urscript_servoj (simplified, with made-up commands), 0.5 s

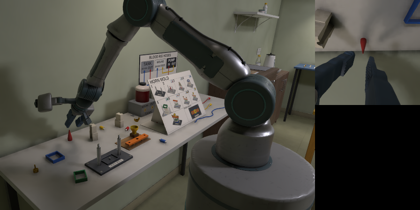R joints -25 51 97 44 -11 -18, 714 280 97, 63 15 -76, 0 98 20, 31. Torso joints 251. Base. Camera -284 595 542, 73 -60 -33, -62 -78 5
servoj([-0.4371, 0.8876, 1.6849, 0.7750, -0.1906, -0.3074])
rq_move(168)
set_torso([0.251])
set_base([0.000, 0.000, 0.0000])

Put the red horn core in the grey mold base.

servoj([-0.4310, 0.9981, 1.5972, 0.6823, -0.2061, -0.2183])
set_base([0.000, 0.000, 0.0004])
